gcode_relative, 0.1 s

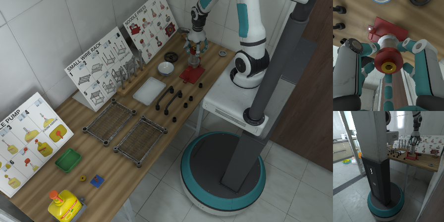R 423 -185 962, 0 0 -100, -52 -85 0, 66, tips 0 -41 147, 39 -13 147, 24 34 147, -24 33 147, -39 -12 146. Base. Camera -117 936 2093, 32 -48 -82, -83 -56 1

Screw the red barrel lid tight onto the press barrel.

G91 G1 X0.0 Y0.0 Z0.0 A0.0 B0.0 C0.0 S60.9
M100 (thumb) 0.0 4.2 -0.1
M100 (index) -4.7 1.5 -0.2
M100 (middle) -2.1 -3.1 0.1
M100 (ring) 2.1 -3.1 0.1
M100 (little) 3.1 1.0 0.1
